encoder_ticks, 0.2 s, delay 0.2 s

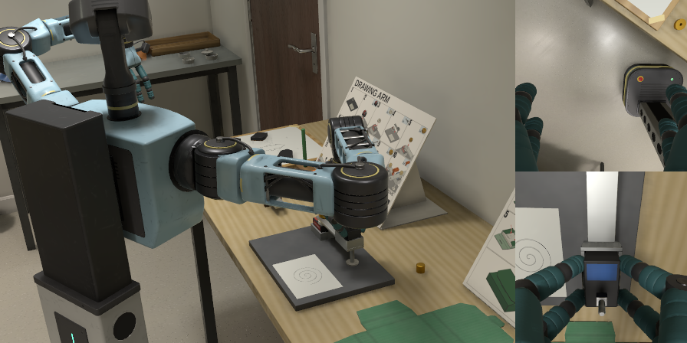R joints 84 87 -86 130 88 -88 72, 361 -321 105, 1 1 -100, 87 -48 1, 26, tips 19 -20 130, 19 22 131, -19 21 131, -19 -21 131. L joints -2 121 11 98 -58 94 -77, 406 427 290, 0 0 -100, 0 -100 0, 112, tips 19 66 131, 19 -66 131, -19 -66 131, -19 66 131. Torso joints 645. Base. Camera -742 -1055 830, 68 61 -40, 64 -76 -8
3006,3036,1073,3523,3055,1045,2864,26,19,-20,130,19,22,131,-19,21,131,-19,-21,131,2022,3422,2178,3159,1386,3112,1166,112,19,66,131,19,-66,131,-19,-66,131,-19,66,131,645,0,0,2048

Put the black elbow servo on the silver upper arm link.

2997,3036,1068,3523,3045,1056,2864,23,19,-21,130,19,23,131,-19,22,131,-19,-22,131,2020,3423,2179,3158,1386,3112,1166,112,19,66,131,19,-66,131,-19,-66,131,-19,66,131,645,0,0,2048
